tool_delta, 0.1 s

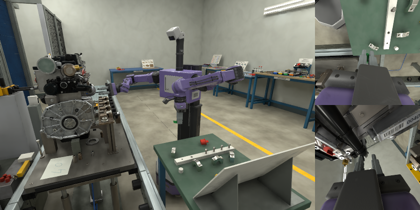R -434 269 1209, -74 -4 -68, 22 93 -29, 26. L 123 391 903, 0 100 0, 10 0 -100, 10. Base. Camera 587, -1 30 95, 100 2 0

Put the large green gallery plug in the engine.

R413520494492477492500 L483500482500500536490 B500500500
